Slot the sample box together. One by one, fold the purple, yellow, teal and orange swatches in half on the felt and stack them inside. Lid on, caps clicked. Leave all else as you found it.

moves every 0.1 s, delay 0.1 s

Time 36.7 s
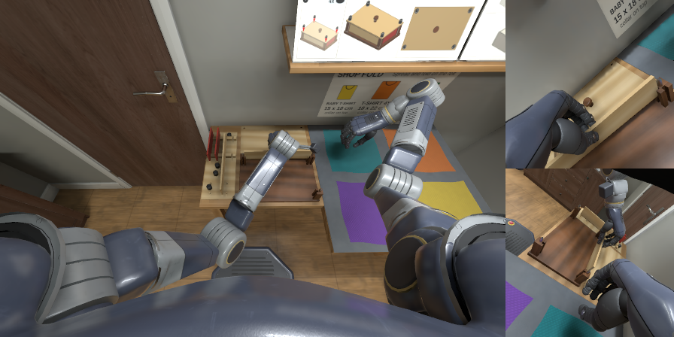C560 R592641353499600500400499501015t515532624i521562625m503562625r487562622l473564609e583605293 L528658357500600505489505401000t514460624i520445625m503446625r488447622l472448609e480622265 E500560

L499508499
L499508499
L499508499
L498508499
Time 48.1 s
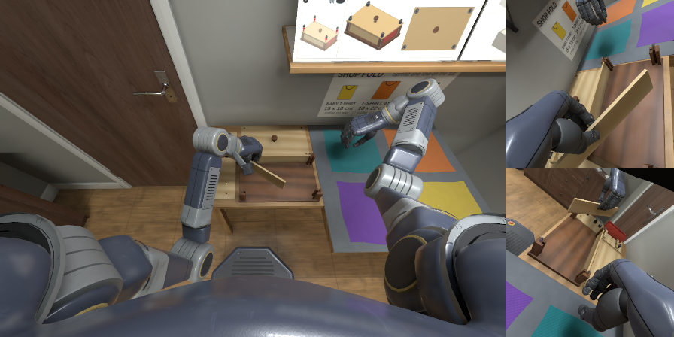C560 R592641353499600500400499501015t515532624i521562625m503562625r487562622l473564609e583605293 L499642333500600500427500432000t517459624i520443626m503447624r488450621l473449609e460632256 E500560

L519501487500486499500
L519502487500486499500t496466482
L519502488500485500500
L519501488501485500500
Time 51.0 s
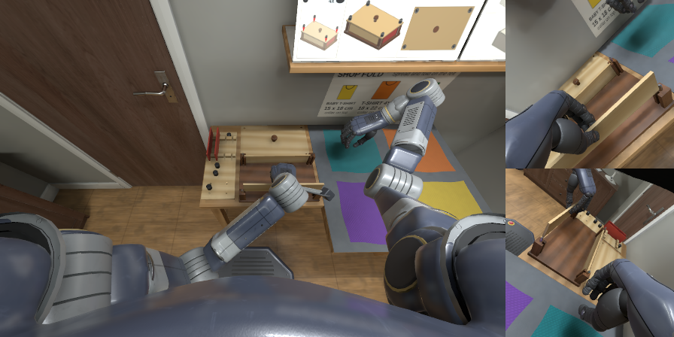C560 R592641353499600500400499501015t515532624i521562625m503562625r487562622l473564609e583605293 L527650316500600502484502401000t516460625i521444626m505446625r488449622l473449609e463632248 E500560

hold
hold
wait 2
L499500499
L499501499
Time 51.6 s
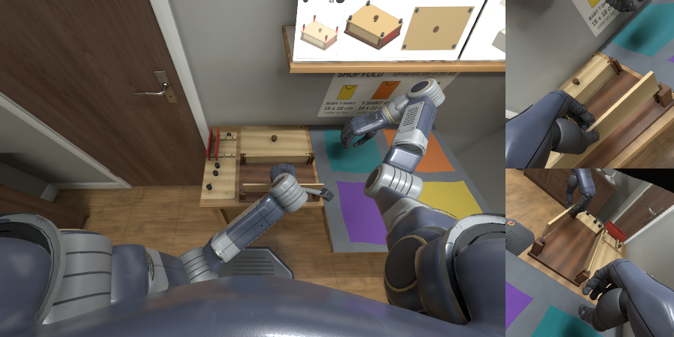C560 R592641353499600500400499501015t515532624i521562625m503562625r487562622l473564609e583605293 L527650316500600502484502401000t516460625i521444626m505446625r488449622l473449609e463632248 E500560

L499501498501499501500
hold
hold
hold
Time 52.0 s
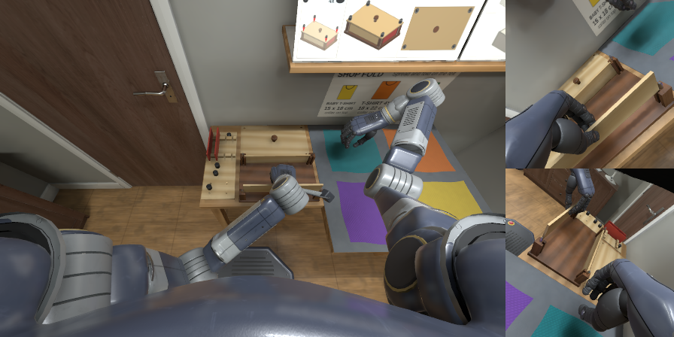C560 R592641353499600500400499501015t515532624i521562625m503562625r487562622l473564609e583605293 L527651315499600503485502401000t516460625i521444626m505446625r488449622l473449609e463632248 E500560

L499501499
L499502499
L499504499
L499505499
L499506499500500499500
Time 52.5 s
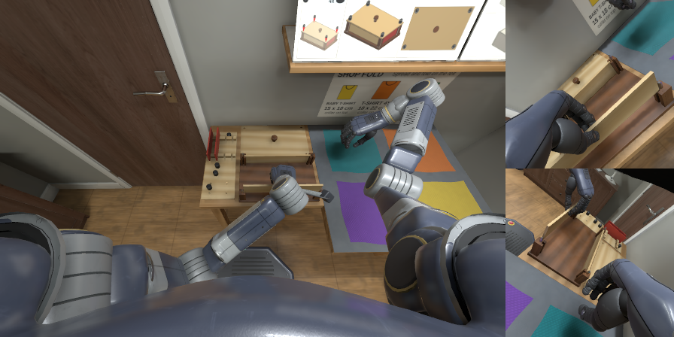C560 R592641353499600500400499501015t515532624i521562625m503562625r487562622l473564609e583605293 L527652315499600503485502401000t516460625i521444626m505446625r488449622l473449609e462632248 E500560

L499506499
L499504500
L500502500
L500501499
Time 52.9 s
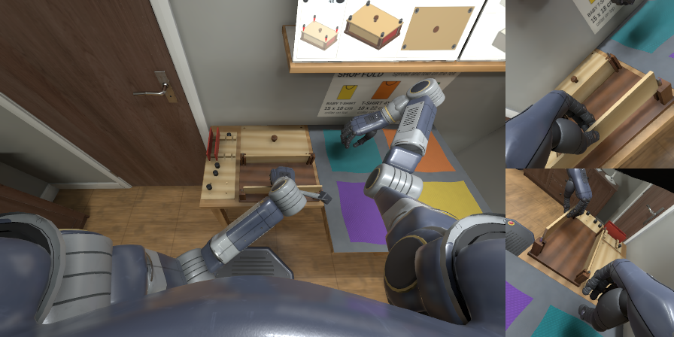C560 R592641353499600500400499501015t515532624i521562625m503562625r487562622l473564609e583605293 L527655316500600502484502401000t516460625i521444626m505446625r488449622l473449609e461632248 E500560

hold
hold
hold
L499501499
L498503499
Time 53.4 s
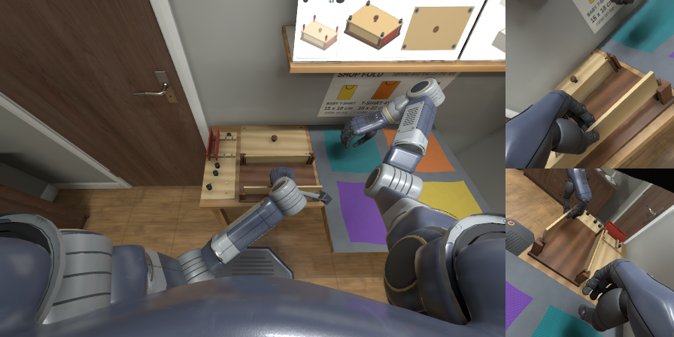C560 R592641353499600500400499501015t515532624i521562625m503562625r487562622l473564609e583605293 L527655316500600502485502401000t516460625i521444626m505446625r488449622l473449609e461632248 E500560

L498506499t496467482m500507496r501506497
L499508499
L499508499
L499508499
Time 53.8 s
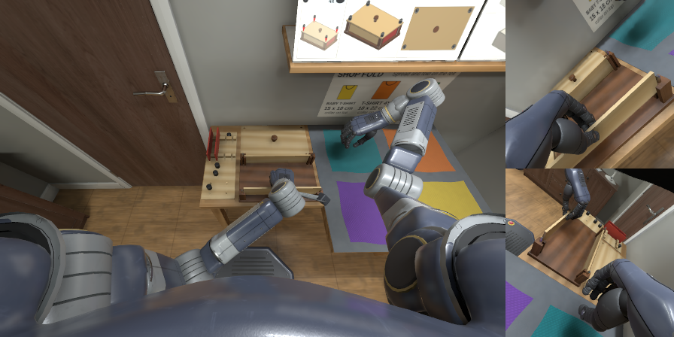C560 R592641353499600500400499501015t515532624i521562625m503562625r487562622l473564609e583605293 L527658315500600502484502401000t516460625i521444626m505446625r488449621l473449609e460632247 E500560

L499508499501500500500
L499508499
L499508499
L499508499
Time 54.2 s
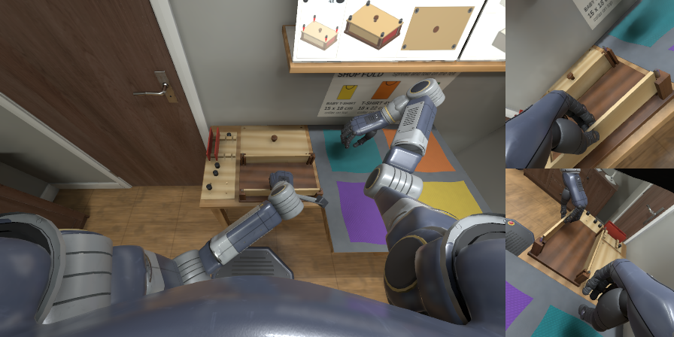C560 R592641353499600500400499501015t515532624i521562625m503562625r487562622l473564609e583605293 L527662316499600503484503401000t516460625i521444626m505446625r488449621l473449609e459633247 E500560

L499509499
L499508500
L498506500
L498504499
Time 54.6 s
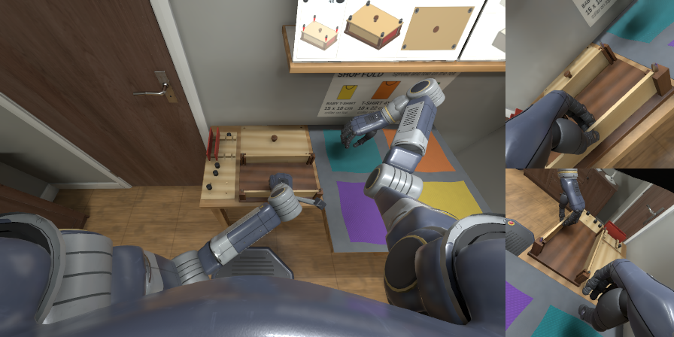C560 R592641353499600500400499501015t515532624i521562625m503562625r487562622l473564609e583605293 L527666316500600503484503401000t516460625i521444626m505446625r488449621l473449609e458633246 E500560

L499502499
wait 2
L499501499t497482493i499512495m500503499r501503498
Lt500499500i500501500m500501500r500501500
Lt500501500i500498500m500498500r500498500l500498500
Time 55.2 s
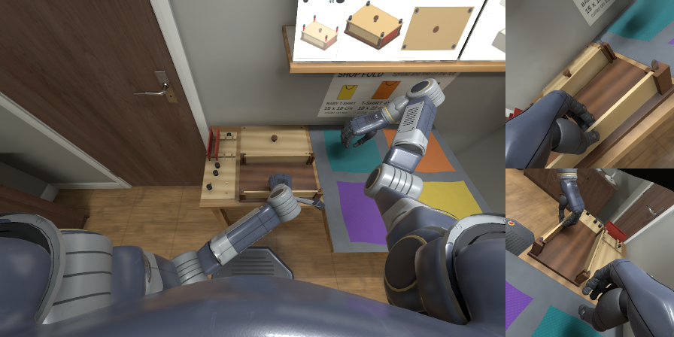C560 R592641353499600500400499501015t515532624i521562625m503562625r487562622l473564609e583605293 L527667316500600503485503401000t516460625i521444626m505446625r488449621l473449609e457633246 E500560

Lt500502500i500497500m500497500r500497500l500497500
Lt499503499i500496499m500496499r500496500l500495500
Lt499508499i500493499m500492500r500492500l499489500
Lt499508499m500494500r500491500l500490500
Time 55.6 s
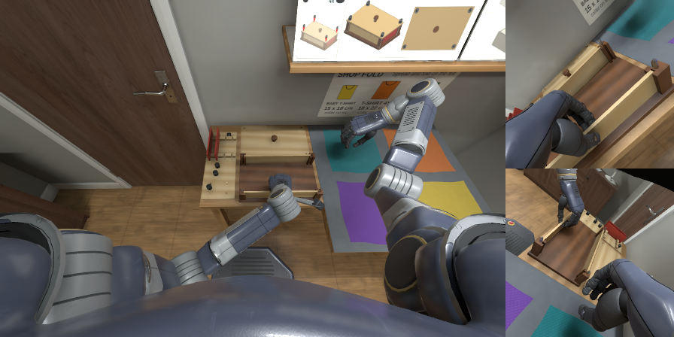C560 R592641353499600500400499501015t515532624i521562625m503562625r487562622l473564609e583605293 L527667316499600503484503401007t516463625i521441626m505442625r488445621l473445609e457633246 E500560

Lt499506500i500497500m499496501r500492500l500491500
Lt500502500
hold
hold
hold
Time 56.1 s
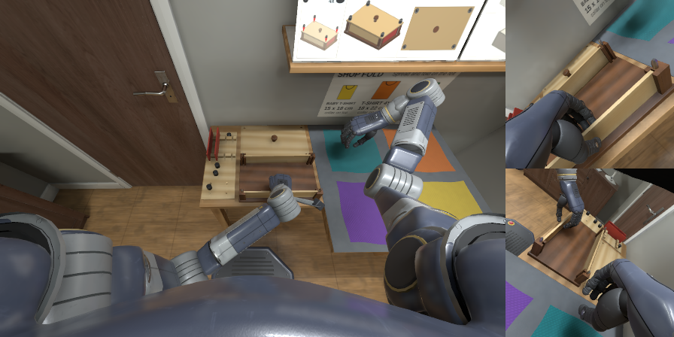C560 R592641353499600500400499501015t515532624i521562625m503562625r487562622l473564609e583605293 L527667316500600503484503401019t515470624i521436625m504437626r488436621l472434609e457633246 E500560

R502499497501502500500 L500491499
R506498495501503500500 L500482499
R511498493500503500500 L499472499
R514499491500504499500 L499465500
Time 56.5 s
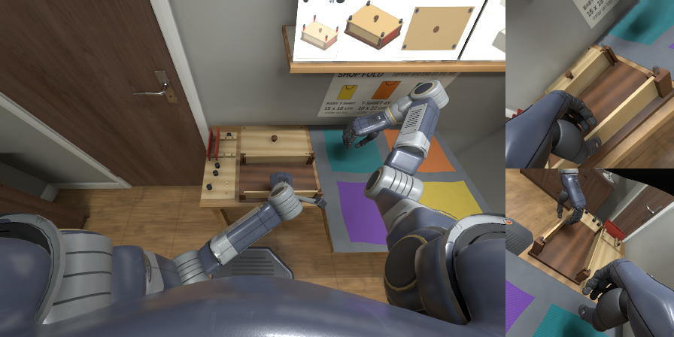C560 R594641352499600500400499504015t515532624i521562625m503562625r487562622l473564609e583606292 L527662316500600503485503401018t515470624i521436625m504437626r488436621l472434609e458633247 E500560

R515499490500505499500 L497465502500501501500
R515499491500505500500 L494470504500502501500
R515499491500505500500 L487480510501508501500
R514499491500505500500 L480490516501513501500
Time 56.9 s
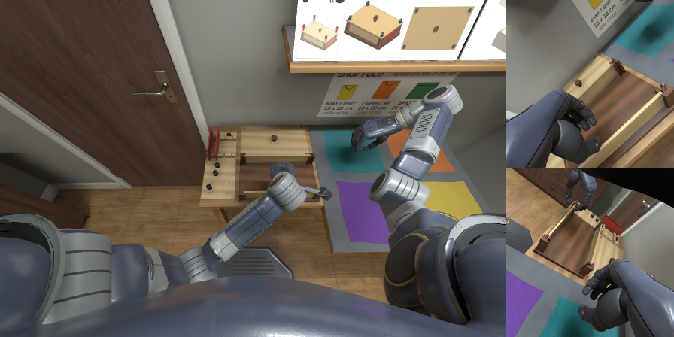C560 R601641349500600500401500511015t515532624i521562625m503562625r487562622l473564609e586606290 L525648317499600504481503402018t515470624i521436625m504437626r488436621l472434609e462632249 E500560

R514499490500505500500 L475496519501516501500
R515498490500505499500 L473498521501517501500
R515499490500505499500 L473500522501516502500
R515499491500505500500 L474500522502516502500
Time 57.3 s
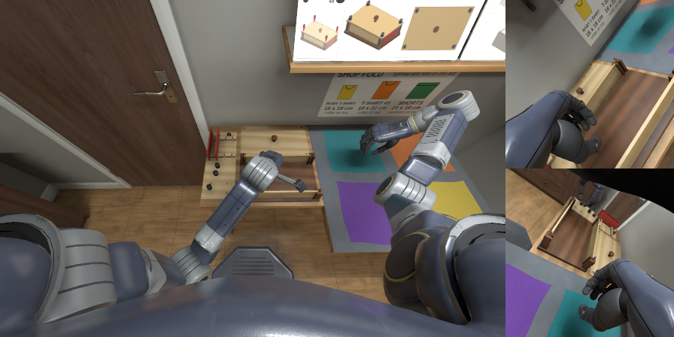C560 R609641345500600500402500519015t515532624i521562625m503562625r487562622l473564609e589606287 L515647327498600505458504409018t515470624i521436625m504437626r488436621l472434609e459633249 E500560

R516499491500505500500 L474499522502516501500
R515499491501505500500 L473499521502517501500
R511499492501504499500 L473500522502517502500
R507499494500503499500 L473500522501516502500e510496514
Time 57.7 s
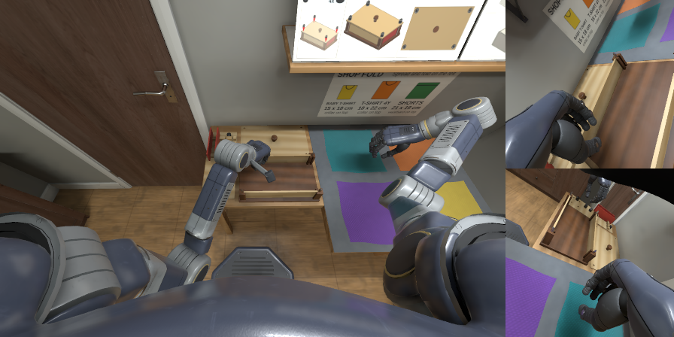C560 R615641341500600501403500526015t515532624i521562625m503562625r487562622l473564609e591606285 L504647337497600508437505422018t515470624i521436625m504437626r488436621l472434609e457633251 E500560

L473500521501516502500
R501499498 L474500521501517502500
L473500522501517502500
L473499522502516501500
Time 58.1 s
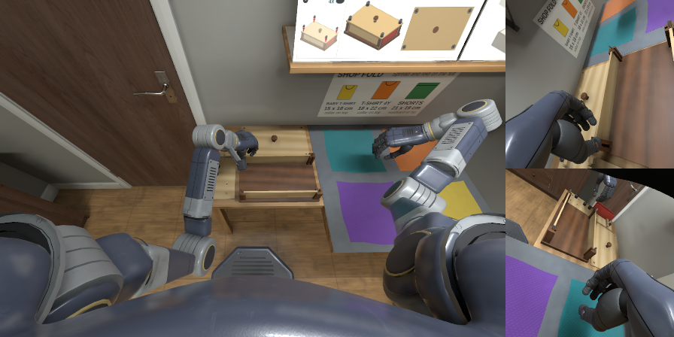C560 R617641340501600500404500528015t515532624i521562625m503562625r487562622l473564609e592606284 L493647347497599510420503440018t515470624i521436625m504437626r488436621l472434609e461631259 E500560

L473499521502516501500
L473500521501516502500
L473500522501516502500
L473499522502517502500
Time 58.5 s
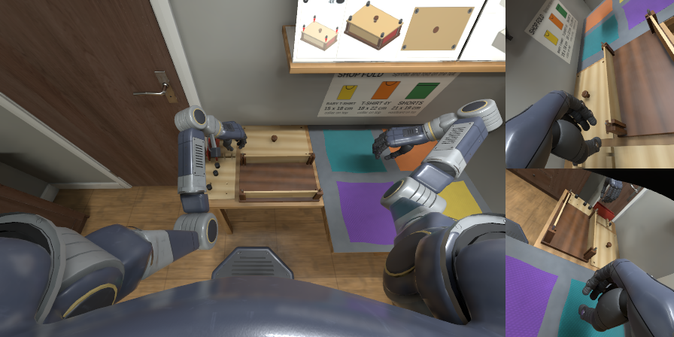C560 R617641340501600500404500528015t515532624i521562625m503562625r487562622l473564609e592606284 L481647357497599513408502462018t515470624i521436625m504437626r488436621l472434609e462627272 E500560

L474499521502517502500
L474499521501516502500
L473499521501516502500
L473500521502516502500
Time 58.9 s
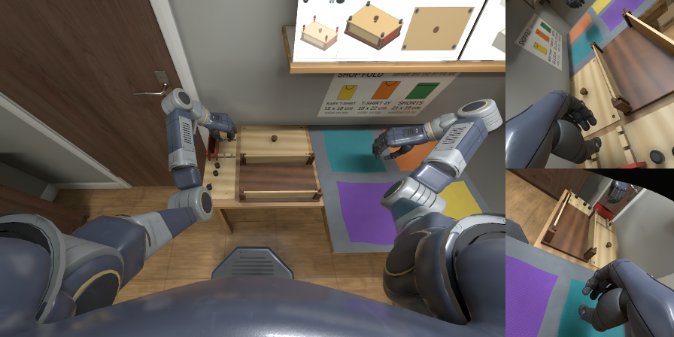C560 R617641340501600500404500528015t515532624i521562625m503562625r487562622l473564609e592606284 L470647367498599515401500486018t515470624i521436625m504437626r488436621l472434609e458619286 E500560

L475503520502516501500
L478507517501515501500
L485516511501509501500
L492524505501503501500
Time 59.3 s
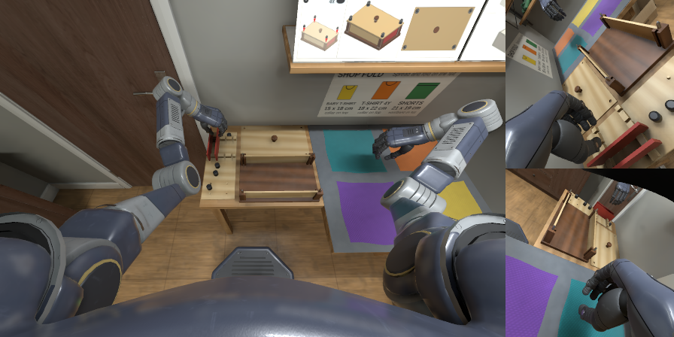C560 R617641340501600500404500528015t515532624i521562625m503562625r487562622l473564609e592606284 L460650375500599517400499509018t515470624i521436625m504437626r488436621l472434609e451609299 E500560

L496525501
L498519499
L499510498
L500503499
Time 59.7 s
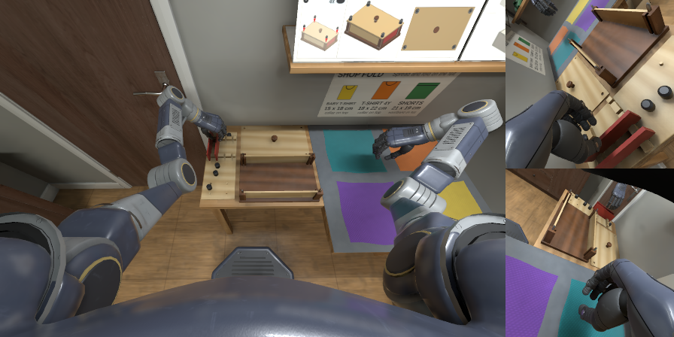C560 R617641340501600500404500528015t515532624i521562625m503562625r487562622l473564609e592606284 L459659376500599517401498510018t515470624i521436625m504437626r488436621l472434609e448608300 E500560

hold
hold
L499502498
L499506498
L499509498
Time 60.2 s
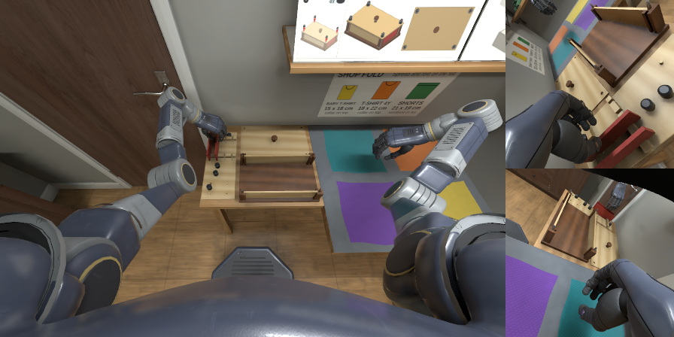C560 R617641340501600500404500528015t515532624i521562625m503562625r487562622l473564609e592606284 L459660376500598517401498510018t515470624i521436625m504437626r488436621l472434609e448608300 E500560

L499511498500500499500
L499513498
L499512498
L499510498
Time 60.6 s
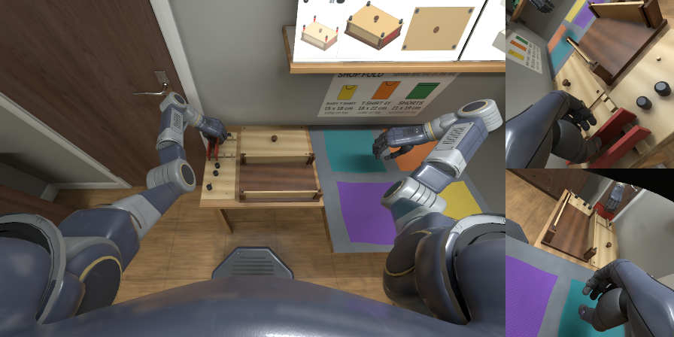C560 R617641340501600500404500528015t515532624i521562625m503562625r487562622l473564609e592606284 L459665376500599517400499510018t515470624i521436625m504437626r488436621l472434609e447608300 E500560

L499507498t500496500i500504500m500505499r500504500l500505500
L498503498t500495500i500505500m500506499r500505500
Li500505500m500505500l500506500
L498499499t500496500i500505500m500504500r500505500l500506500
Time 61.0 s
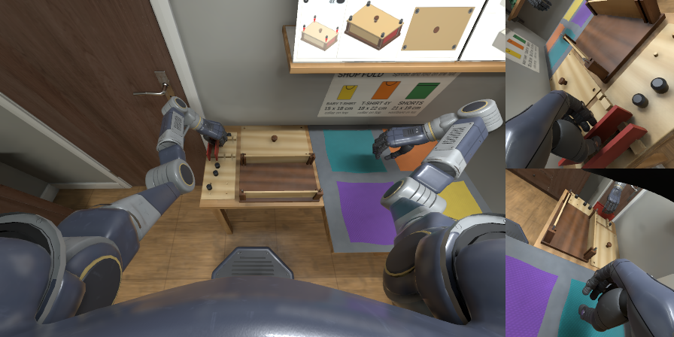C560 R617641340501600500404500528015t515532624i521562625m503562625r487562622l473564609e592606284 L459669376500599517400499510012t515467624i521439625m504441625r488439622l472438609e447609300 E500560

L498499499t500496500i500505500m500504500r500505500l500506500
L498499499i500505500m500505500r500505500l500506500
Lt500496500i500506500m500505500r500505500
Lt500494498i499504498m500501499r500506500l500504500
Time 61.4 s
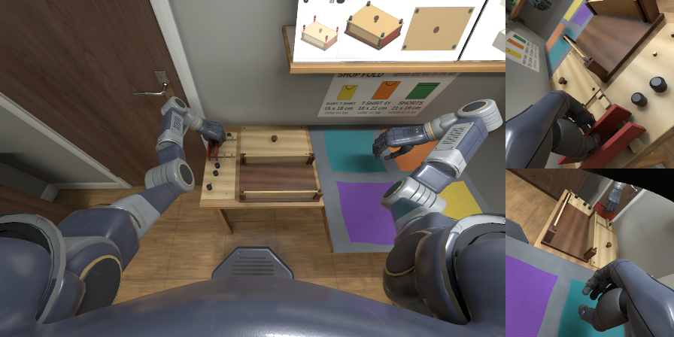C560 R617641340501600500404500528015t515532624i521562625m503562625r487562622l473564609e592606284 L458669376500599517400499510004t515464624i521444626m504446625r487445622l472445610e446608300 E500560

Lt502480492i499510495m500503497r500504500
Lt504468484i498516492m500506496
Lt504466482i499518491m501508496r501505497
L499497499i499520491m501509496r501507497
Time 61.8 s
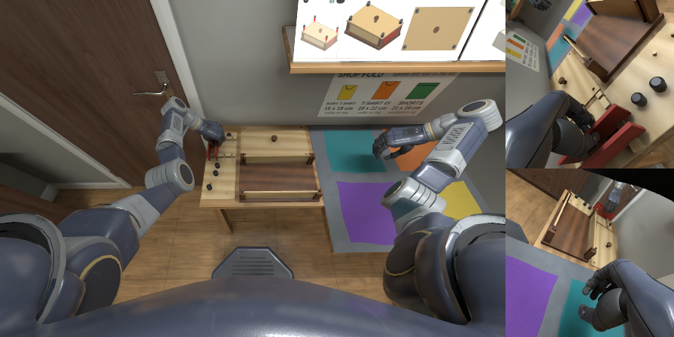C560 R617641340501600500404500528015t515532624i521562625m503562625r487562622l473564609e592606284 L458669376500599517400499510000t516461624i521445625m504446625r487448622l472448610e446608300 E500560

L499490499t504468484
L499480499r501506497
L500469498r502507497
L500460498
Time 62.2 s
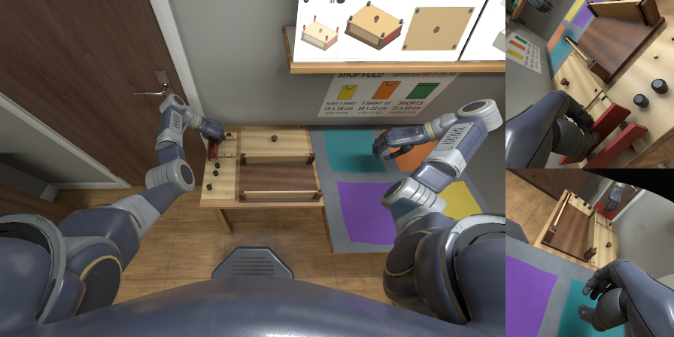C560 R617641340501600500404500528015t515532624i521562625m503562625r487562622l473564609e592606284 L458665376500598517401499510000t516460624i519445625m504447625r487449622l472449610e447609299 E500560

L500456498t501469484i500522490r501503499e507494505
L501459497
L509469494
L520480490
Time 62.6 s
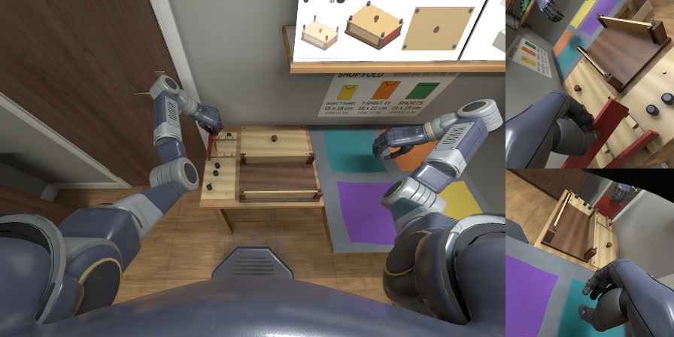C560 R617641340501600500404500528015t515532624i521562625m503562625r487562622l473564609e592606284 L458647375500598518400499510000t518460624i521444626m504447625r488451621l472449610e450607300 E500560

L530490485t499470484
R499499499 L536497482
L538500481
L538500481t498470484
